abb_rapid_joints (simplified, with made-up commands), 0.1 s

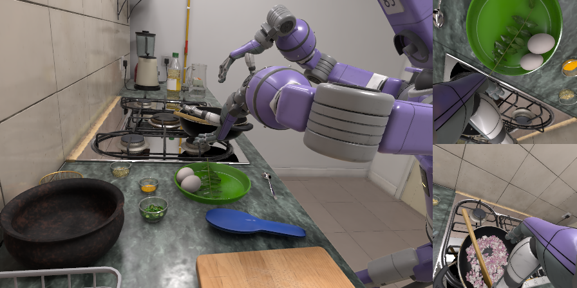R joints 126 28 -66 90 -117 98 -126, 600 -86 1131, 0 0 -100, 100 0 0, 96, tips 15 -12 123, 21 106 124, 4 106 125, -13 107 122. L joints 126 48 -97 108 57 -53 -93, 648 138 1024, 99 -1 -16, 15 41 90, 96, tips 15 12 123, 21 -106 124, 4 -106 125, -13 -107 122. Torso joints 384. Camera 345 802 1252, 30 -88 -35, -93 -36 10
T_ROB_R: MoveAbsJ [126.5,28.3,-65.7,89.7,-116.8,97.8,-126.1], v10, fine, tool0;
T_ROB_R: g_MoveTo 96.0;
T_ROB_R: Set_thumb [14.9,-12.0,123.1];
T_ROB_R: Set_index [21.1,105.6,124.2];
T_ROB_R: Set_middle [3.9,106.3,125.3];
T_ROB_R: Set_ring [-12.6,106.7,121.6];
T_ROB_L: MoveAbsJ [126.4,48.0,-96.6,108.4,56.9,-52.9,-93.2], v10, fine, tool0;
T_ROB_L: g_MoveTo 96.0;
T_ROB_L: Set_thumb [15.0,12.0,123.1];
T_ROB_L: Set_index [21.1,-105.7,124.2];
T_ROB_L: Set_middle [4.0,-106.2,125.3];
T_ROB_L: Set_ring [-12.5,-106.9,121.5];
Set_torso [383.8];

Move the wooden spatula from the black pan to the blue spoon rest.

T_ROB_R: MoveAbsJ [126.6,28.2,-65.8,89.7,-116.7,97.8,-126.1], v20, fine, tool0;
T_ROB_L: MoveAbsJ [133.0,43.7,-106.3,108.4,53.0,-49.9,-103.3], v400, fine, tool0;
